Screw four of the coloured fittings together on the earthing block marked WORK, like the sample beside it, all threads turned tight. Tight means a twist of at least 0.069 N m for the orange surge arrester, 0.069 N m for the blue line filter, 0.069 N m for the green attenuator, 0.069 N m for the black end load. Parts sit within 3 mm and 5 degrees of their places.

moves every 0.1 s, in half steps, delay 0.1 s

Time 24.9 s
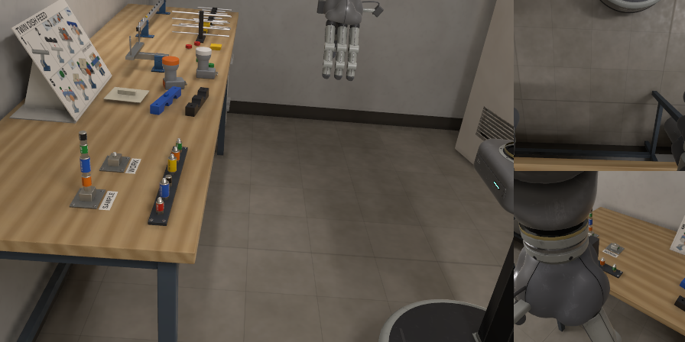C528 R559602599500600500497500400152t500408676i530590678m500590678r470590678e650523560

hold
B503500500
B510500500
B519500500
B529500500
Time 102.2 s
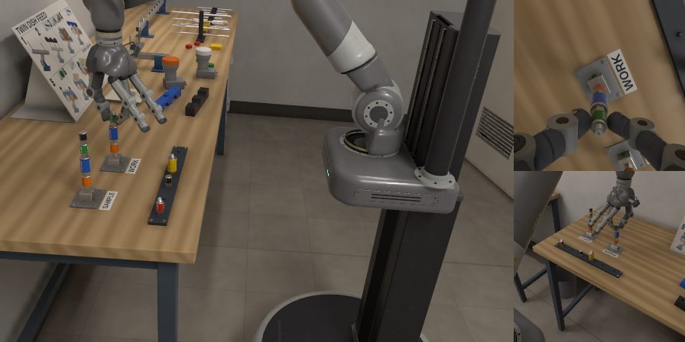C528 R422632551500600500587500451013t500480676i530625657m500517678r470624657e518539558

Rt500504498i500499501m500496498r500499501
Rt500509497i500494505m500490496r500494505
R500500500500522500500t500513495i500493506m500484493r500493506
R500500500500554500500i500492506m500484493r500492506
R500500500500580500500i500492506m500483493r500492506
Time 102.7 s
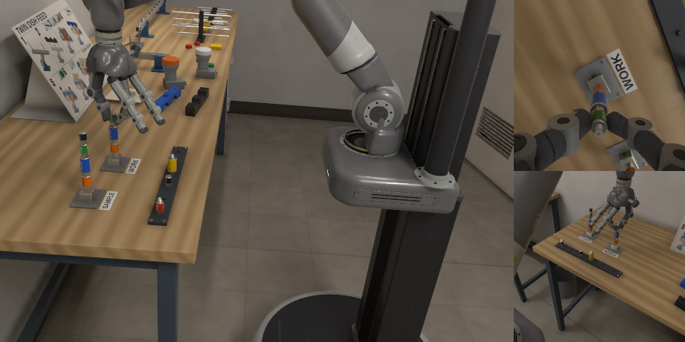C528 R422632551500600500584500445011t500481676i530620661m500516678r470620661e518539558

R500498500500594500500i500492506r500492506e500498474
R500498500500602500500t500512496i500492505r500492505
R500500500500604500500i500492505r500492505
R502500501500602500500i500492505r500492505
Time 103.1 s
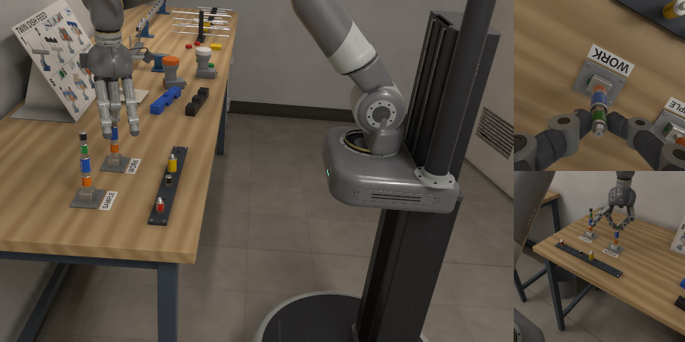C528 R422632551500600500529500404010t500482676i530611667m500515678r470611668e518539553

R503500499500602500500i500492505r500492505
R501500498500604500500i500492505r500492505
R501500498500604500500i500493504r500493504
R501500498500602500500
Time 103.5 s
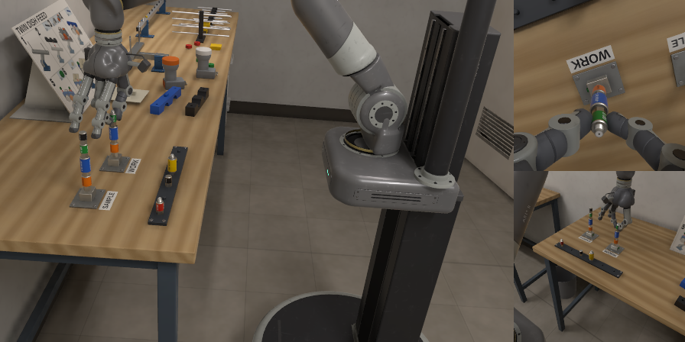C528 R422632551500600500452500412010t500482676i530602673m500515678r470601673e518539549

R501500498500602500500
R501500498500604500500
R501500498500604500500
R501500498500602500500e497506470
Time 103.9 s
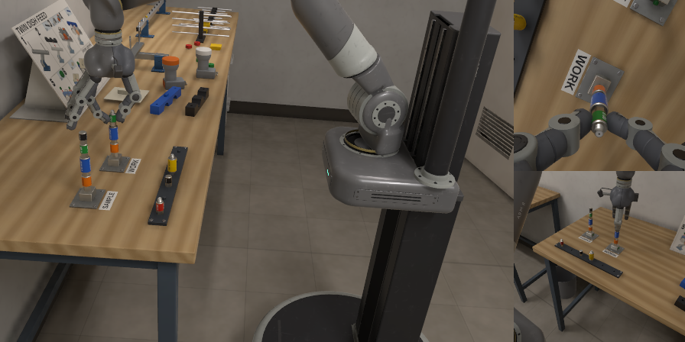C528 R422632551500600500404500473010t500482676i530598676m500515678r470597676e518540544

R501500498500602500500
R501500498500604500500
R501500498500604500500
R499500497500606500500
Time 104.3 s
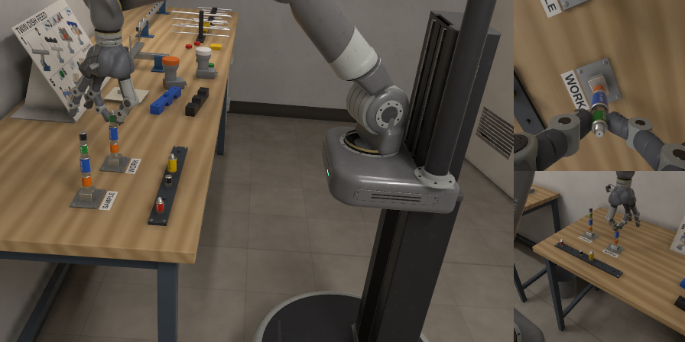C528 R422632551500600500413500550010t500482676i530597676m500516678r470597676e517541538

R499500497499608502500
R501500498499608502500
R501500498500608500500e494516464
R498502499500608500500
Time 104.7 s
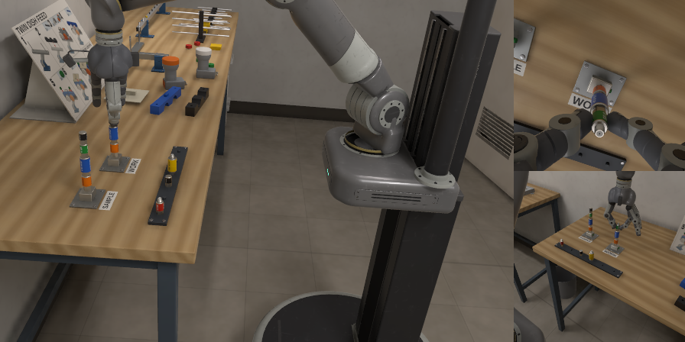C528 R422632551500600500478500598010t500482676i530597676m500516678r470597676e517542532

R498502499500608500500
R500500500500608500500
R500500500500608500500
R500502500500608500500
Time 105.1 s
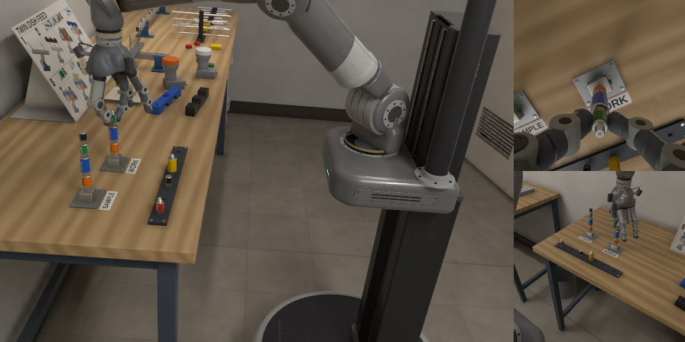C528 R422632551500600500558500582010t500482676i530597676m500516678r470597676e516547524

R500502500500608500500
R500502500500608500500
R500502500500608500500
R500502500500606500500e486540461
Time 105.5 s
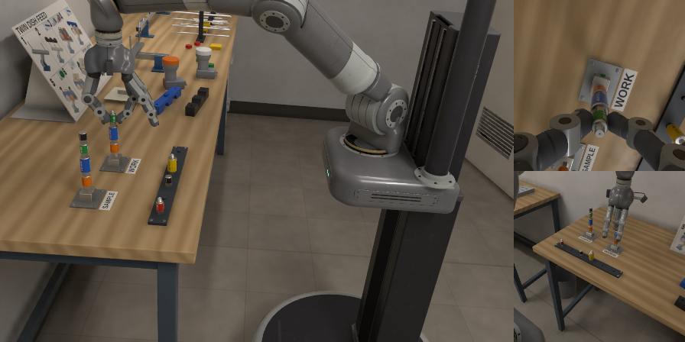C528 R422632551500600500599500512010t500482676i530597676m500516678r470597676e514552516

R500502500500596500500
R500502500500580500500t500509496i500499500m500486494
R502502501500544500500t500503499m500494498
R502500501500506500500t500499500i500501500m500501500
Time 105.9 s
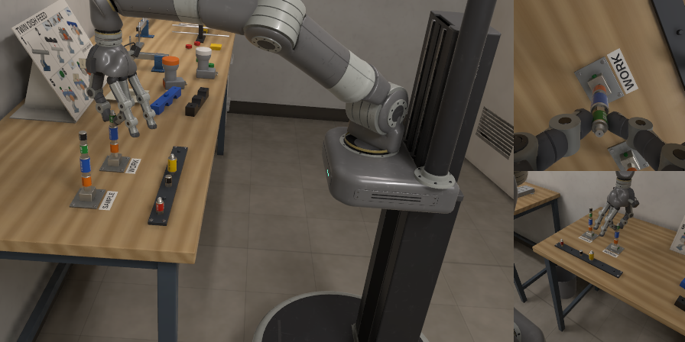C528 R422632551500600500582500443010t500482676i530597676m500516678r470597676e512560509

R502500501500466500500t500498500i500501500m500502500
R500502500500434500500t500497500m500503500
R500500500500412500500t500496500m500504500
R500500500500398500500t500495500i500512493m500505500r500512493
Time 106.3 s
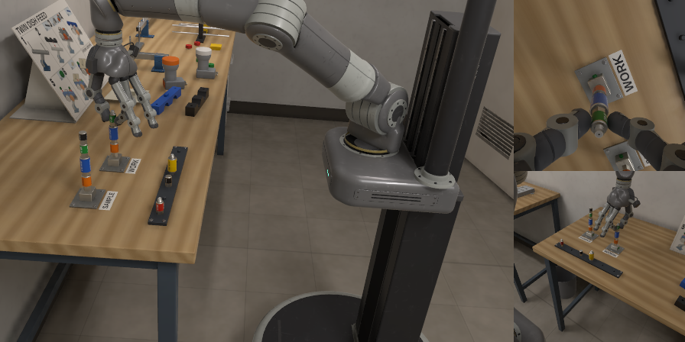C528 R422632551500600500592500460015t500480676i530598676m500518678r470597676e512558511

R501498503500394500500i500515491r500520488
R500498500500392500500i500516490r500520487
R500498500500392500500i500514490r500513490
R500500500500392500500i500512490r500506495
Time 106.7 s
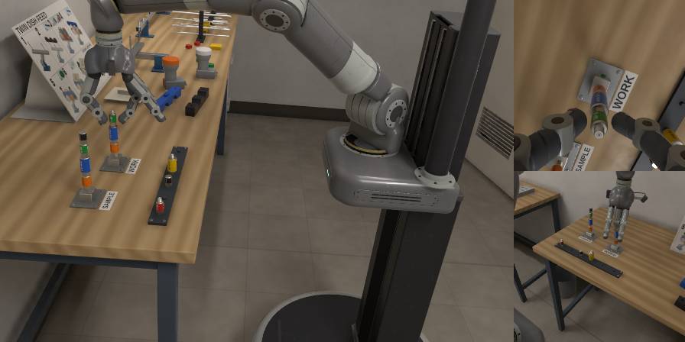C528 R422632551500600500592500539024t500475676i530611668m500523678r470615665e515550519

R500500500500392500500i500509492r500508493
R500498500500392500500i500506495
R500498500500392500500r500508493
R500500500500392500500r500505496
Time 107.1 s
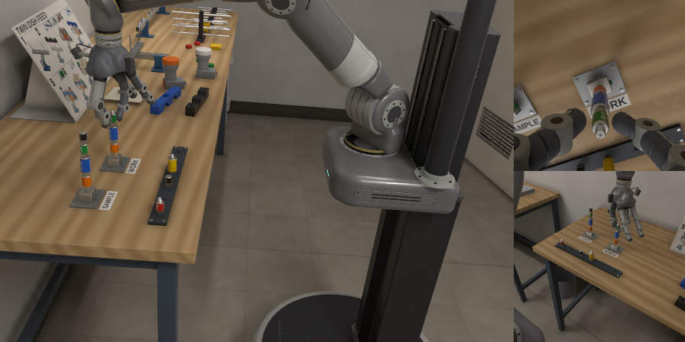C528 R422632551500600500533500594025t500475676i530623658m500523678r470620661e516545527

R500500500500392500500r500504496
R500498500500392500500r500501499
R502500501498394499500r500501499e501492524
R502500501498394499500
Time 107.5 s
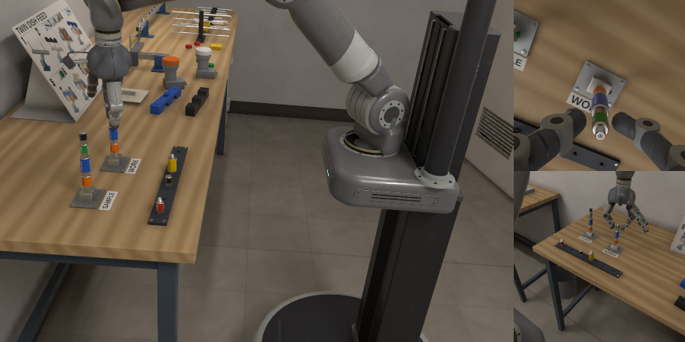C528 R422632551500600501451500587025t500475676i530625657m500523678r470624657e517542534

R500500500500394500500
R500500500500396500500
R500500500500396500500
R500500500500396500500
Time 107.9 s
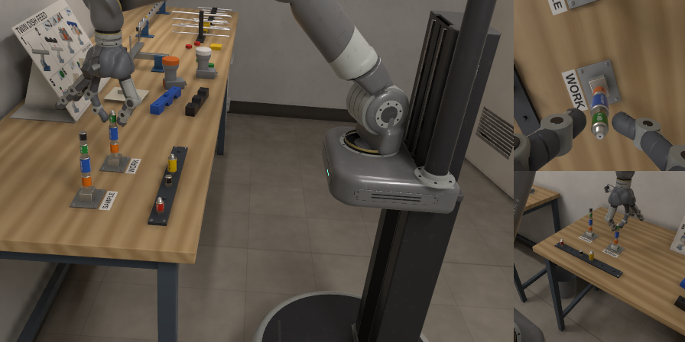C528 R422632551500600500403500525025t500475676i530625657m500523678r470625657e517540540

R500498500500398500500
R500500500500398500500
R500500500500398500500
R502500501500398500500
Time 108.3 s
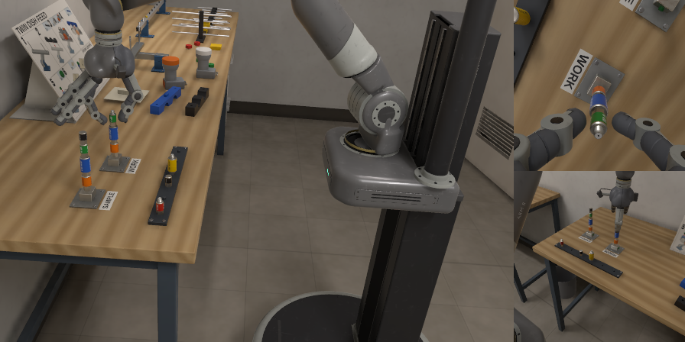C528 R422632551500600500415500448025t500475676i530625657m500523678r470625657e518539546

R501498503500398500500
R499500502500396500500
R498500499500398500500
R500500500500398500500
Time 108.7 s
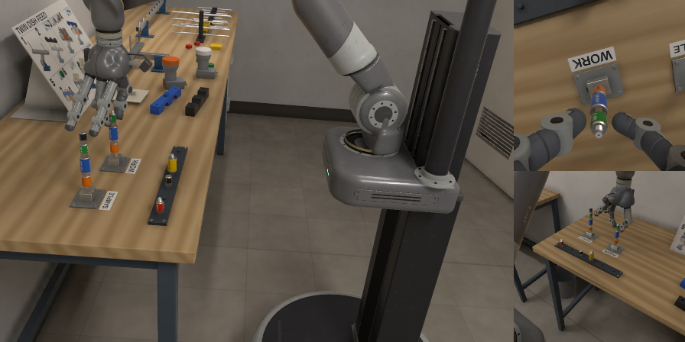C528 R422632551500600500478500402025t500475676i530625657m500523678r470625657e518539551

R500500500500396500500
R500500500500398500500e499502513
R500500500501402498500t500506500m500495500
R500500500501416498500
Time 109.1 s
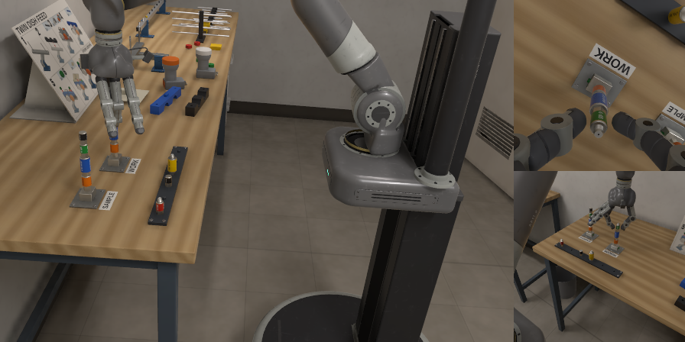C528 R422632551500600500554500416025t500475676i530625657m500523678r470625657e518539555

R500500500500436500500t500506500m500495500
R500500500499466502500t500506500m500495500
Rt500506500m500495500
Rt500502499m500499499
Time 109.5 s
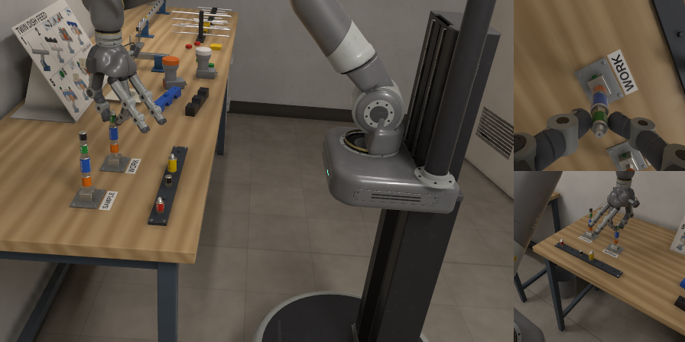C528 R422632551500600500587500451014t500480676i530625657m500518678r470625657e518539558

Rt500505498i500499501m500493497r500498502
R501500498500512500500t500511495i500496504m500484493r500494505
R500500500500540500500t500518491i500493506m500473487r500493506
R500498500500570500500t500523489i500491507m500467483r500493506
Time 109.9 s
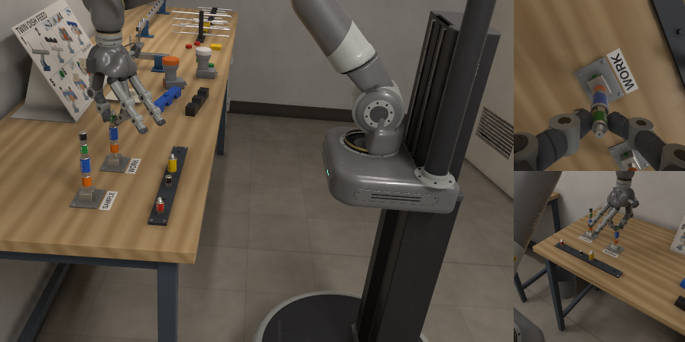C528 R422632551500600500583500444011t500482676i530622659m500516678r470621660e518539558

R500498500500590500500i500492506r500492506
R501498498500600500500i500492506r500492506
R501498498500602500500i500492505r500492506
R501498498500602500500i500492505r500492505
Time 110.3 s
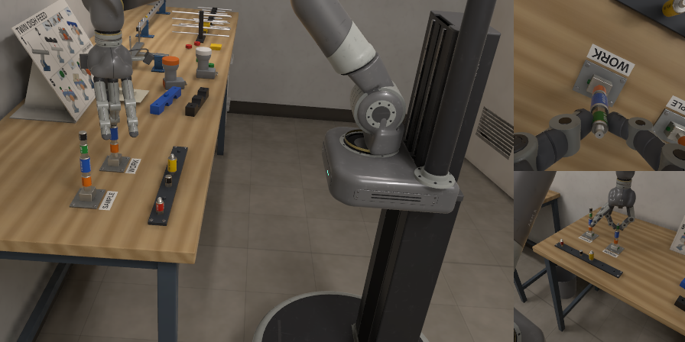C528 R422632551500600500527500404009t500483676i530613667m500515677r470612667e518539554

R501498498500604500500i500492505
R501498498500604500500i500492505r500497502
R501498498500602500500i500492504r500495502
R501498498500602500500
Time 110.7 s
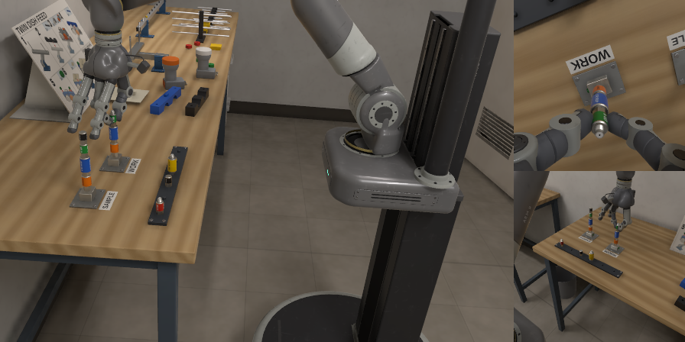C528 R422632551500600500459500409009t500483676i530604672m500515677r470606671e518539550

R501498498500604500500
R501498498500604500500i500496502r500495503e500502469
R501498498500602500500r500493503
R501498498500602500500
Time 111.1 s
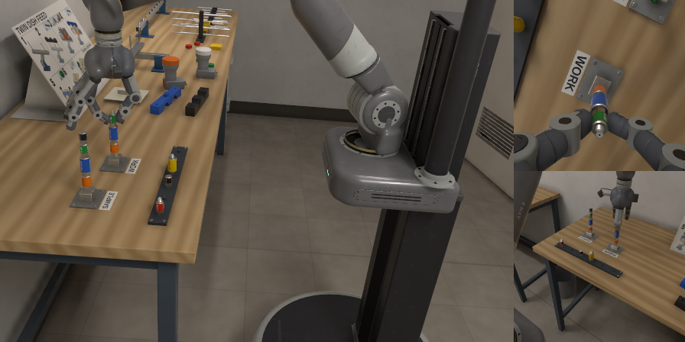C528 R422632551500600500403500475009t500483676i530597675m500515677r470600674e518540544

R501498498500604500500
R501498498500604500500
R499498497500604500500
R499498497500606500500
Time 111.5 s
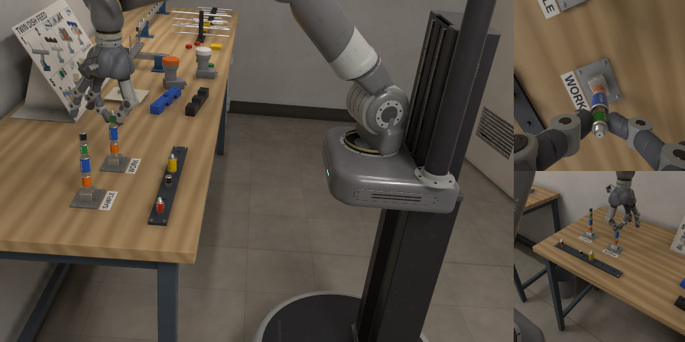C528 R422632551500600500414500551009t500483675i530595676m500515677r470594676e517541539

R499498497500608500500
R499498497500608500500
R501498498500608500500e499514464
R500498500500608500500
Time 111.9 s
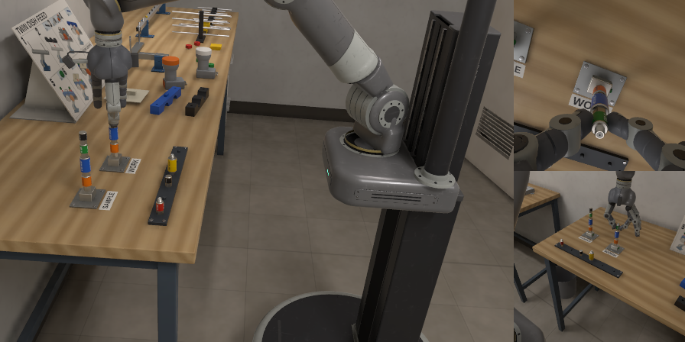C528 R422632551500600500480500598009t500483675i530595676m500515677r470594676e517543533

R498498499500608500500
R500498500500608500500
R500498500500608500500
R500498500500608500500
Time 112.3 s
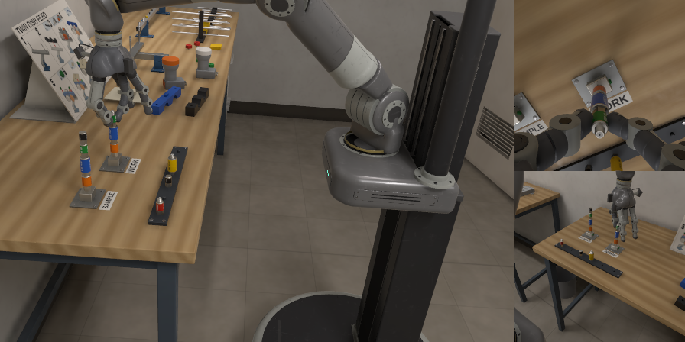C528 R422632551500600500559500580009t500483675i530595676m500515677r470594676e516546525

R500498500500608500500
R500498500500608500500
R500498500502608501500
R500498500502606501500e490536459
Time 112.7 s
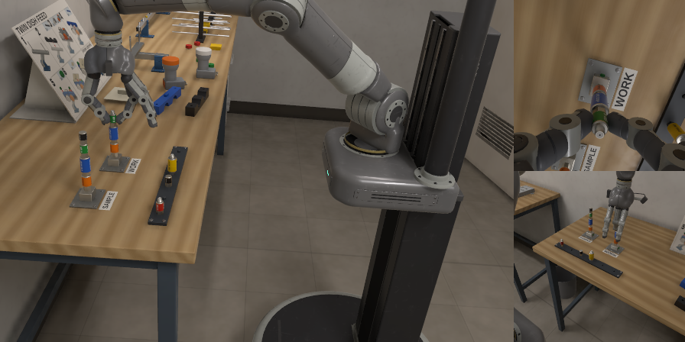C528 R422632551500600500600500510009t500483675i530595676m500515677r470594676e514551518

R500496500500598500500
R500496500500584500500
R502498501500558500500
R502498501500528500500
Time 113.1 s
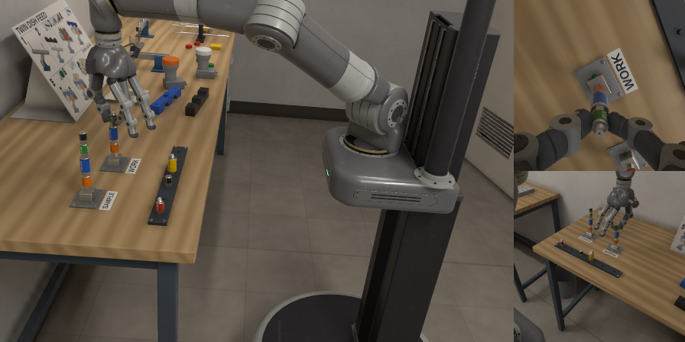C528 R422632551500600500583500444009t500483676i530595676m500515677r470594676e512559510

hold
hold
R503496502t500517493m500476489
Rt500506498m500491497
R503494502t500499500m500501500
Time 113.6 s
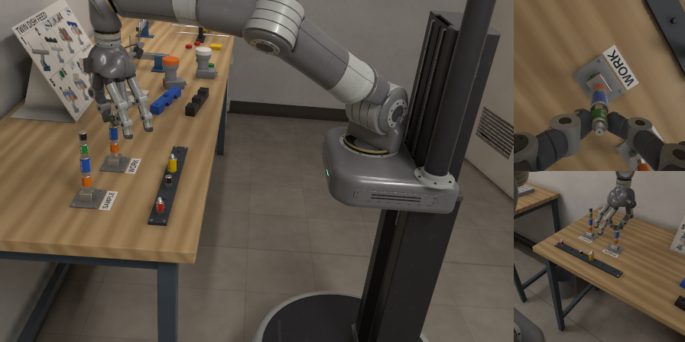C528 R422632551500600500579500438009t500483676i530595676m500515677r470594676e511560509

R503494502500496500500t500498500m500502500
R502496504500480500500t500497499m500503499
R502502504500458500500t500497499m500504499
R502508501500428500500t500490499i500514492m500510500r500514493
